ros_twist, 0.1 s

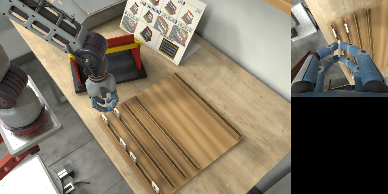R 534 -253 166, 2 -3 -100, 94 -35 3, 0, tips 19 -8 147, 18 8 147, -18 5 146, -18 -6 145. Base. Camera 332 -745 900, 36 47 -80, 79 -61 0

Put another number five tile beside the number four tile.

twist: {linear: {x: 0.030, y: 0.151, z: 0.150}, angular: {x: 0.04, y: -0.06, z: -0.71}}
gripper: {position: 0.000}
thumb: {thumb_x: 0.000, thumb_y: 0.000, thumb_z: 0.000}
index: {index_x: 0.000, index_y: 0.000, index_z: 0.000}
middle: {middle_x: 0.000, middle_y: 0.000, middle_z: 0.000}
ring: {ring_x: 0.000, ring_y: 0.000, ring_z: 0.000}
cmd_vel: {linear: {x: 0.000, y: 0.000}, angular: {z: 0.00}}
